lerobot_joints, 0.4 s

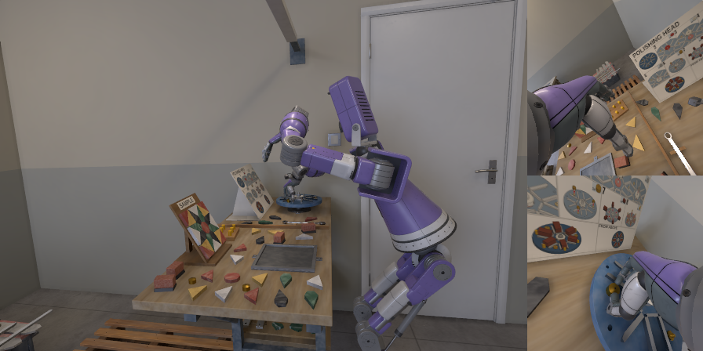R joints 94 72 -69 122 46 -99 99, 472 -360 74, 0 0 -100, 59 -81 0, 10, tips 16 29 107, 18 63 108, 6 45 62, -10 43 56. L joints 134 4 -62 92 66 -115 77, 478 -79 343, 0 0 -100, -100 0 0, 96, tips 15 12 123, 21 -106 124, 4 -106 125, -13 -107 122. Torso joints 394. Base. Camera 228 1347 480, 22 -96 -15, -98 -21 -5
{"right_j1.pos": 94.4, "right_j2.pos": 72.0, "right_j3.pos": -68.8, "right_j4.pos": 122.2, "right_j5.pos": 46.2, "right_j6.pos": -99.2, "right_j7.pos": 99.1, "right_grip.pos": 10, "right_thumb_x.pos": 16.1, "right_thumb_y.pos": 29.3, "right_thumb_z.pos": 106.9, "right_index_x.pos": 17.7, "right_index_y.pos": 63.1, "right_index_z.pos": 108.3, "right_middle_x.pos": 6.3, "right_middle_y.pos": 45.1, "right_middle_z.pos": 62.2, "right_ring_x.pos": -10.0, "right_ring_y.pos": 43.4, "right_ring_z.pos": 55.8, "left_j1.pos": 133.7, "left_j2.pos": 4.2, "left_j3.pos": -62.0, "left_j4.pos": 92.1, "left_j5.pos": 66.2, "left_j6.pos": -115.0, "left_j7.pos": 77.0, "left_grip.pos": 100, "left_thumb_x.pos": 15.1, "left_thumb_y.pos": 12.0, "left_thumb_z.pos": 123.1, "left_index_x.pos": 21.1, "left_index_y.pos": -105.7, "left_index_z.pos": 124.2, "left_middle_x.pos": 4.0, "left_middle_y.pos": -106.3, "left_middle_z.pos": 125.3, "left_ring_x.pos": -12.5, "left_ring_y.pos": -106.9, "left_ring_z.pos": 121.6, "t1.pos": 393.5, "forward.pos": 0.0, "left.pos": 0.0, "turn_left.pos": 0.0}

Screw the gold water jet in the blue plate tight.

{"right_j1.pos": 94.2, "right_j2.pos": 72.2, "right_j3.pos": -68.8, "right_j4.pos": 122.1, "right_j5.pos": 45.8, "right_j6.pos": -97.5, "right_j7.pos": 97.1, "right_grip.pos": 15, "right_thumb_x.pos": 15.8, "right_thumb_y.pos": 26.3, "right_thumb_z.pos": 106.7, "right_index_x.pos": 16.7, "right_index_y.pos": 65.6, "right_index_z.pos": 108.2, "right_middle_x.pos": 6.3, "right_middle_y.pos": 45.2, "right_middle_z.pos": 62.1, "right_ring_x.pos": -9.9, "right_ring_y.pos": 43.5, "right_ring_z.pos": 55.9, "left_j1.pos": 133.7, "left_j2.pos": 4.1, "left_j3.pos": -62.0, "left_j4.pos": 92.1, "left_j5.pos": 66.2, "left_j6.pos": -115.0, "left_j7.pos": 77.0, "left_grip.pos": 100, "left_thumb_x.pos": 15.1, "left_thumb_y.pos": 12.0, "left_thumb_z.pos": 123.1, "left_index_x.pos": 21.1, "left_index_y.pos": -105.7, "left_index_z.pos": 124.2, "left_middle_x.pos": 4.0, "left_middle_y.pos": -106.3, "left_middle_z.pos": 125.3, "left_ring_x.pos": -12.5, "left_ring_y.pos": -106.9, "left_ring_z.pos": 121.6, "t1.pos": 393.5, "forward.pos": 0.1, "left.pos": 0.1, "turn_left.pos": 0.0}
